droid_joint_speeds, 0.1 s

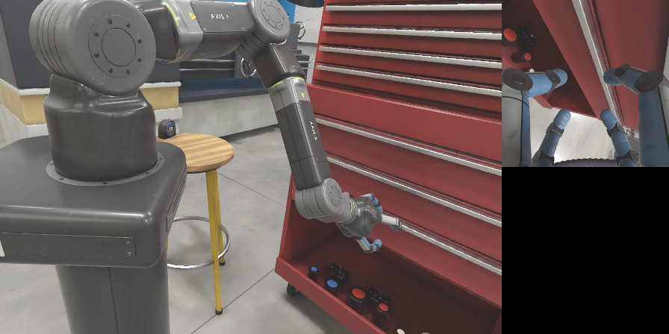R joints 41 77 -36 111 -7 -64 98, 191 -564 634, 38 -78 -49, -65 -61 46, 63, tips 0 -40 146, 39 0 147, 0 39 147, -39 0 147. Camera -409 -186 1035, 92 -7 -40, -4 -100 8

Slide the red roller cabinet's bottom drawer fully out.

[0.14, 0.48, 0.02, -0.42, 0.25, -0.65, -0.33, 0.58, 0.000, 0.000, 0.000, 0.000, 0.000, 0.000, 0.000, 0.000, 0.000, 0.000, 0.000, 0.000]
